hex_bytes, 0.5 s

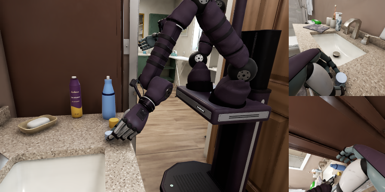R 40 -17 1074, -2 2 -100, -92 39 3, 114, tips 15 -24 137, 21 109 141, 4 109 141, -13 110 136, -28 111 118. L -106 318 555, -70 71 7, 9 0 100, 14, tips 15 -20 139, 15 -64 140, 7 -35 77, -9 -32 68, -22 -32 61. Camera 336, 1 30 95, 100 -4 0

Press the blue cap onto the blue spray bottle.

800800800800800800000800800800800800800800800800800800800800800800800800800800800800FFF80080080080280C7FB8007FE7AF8007EB7BD8007EC7C3
